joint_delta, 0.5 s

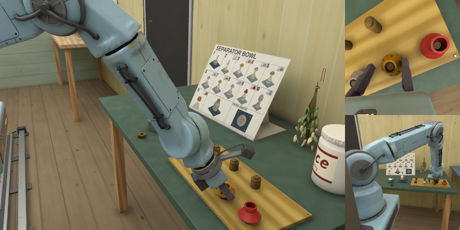R joints 44 67 16 86 17 -4 139, 642 -345 27, 54 -15 -83, -26 -97 0, 63. Torso joints 482. Base. Camera 287 -787 449, 40 83 -38, 90 -43 0

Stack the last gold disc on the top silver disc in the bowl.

R500499500500500501500478 B500500500
